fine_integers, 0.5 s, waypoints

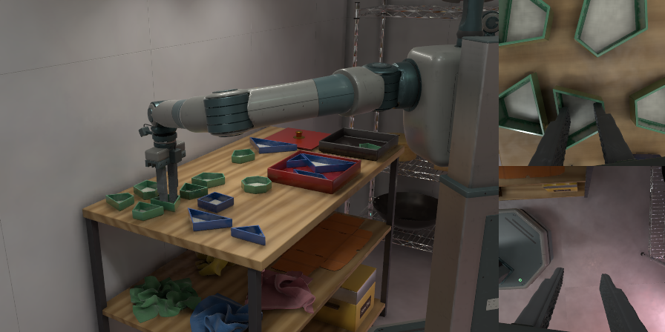R 421 -318 228, 0 0 -100, 55 -84 0, 52. L 269 782 23, 0 0 -100, 74 -67 0, 35. Base. Camera -1235 878 637, 92 -21 -33, -22 -97 -1
42097,-31787,22758,-30074,-8989,-18,5223,26887,78159,2344,-28681,-12760,61,3454,0,0,0

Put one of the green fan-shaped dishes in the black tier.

42025,-31900,22829,-30065,-8870,-107,5223,29667,72391,9344,-28761,-12653,3,4236,24,2,-11
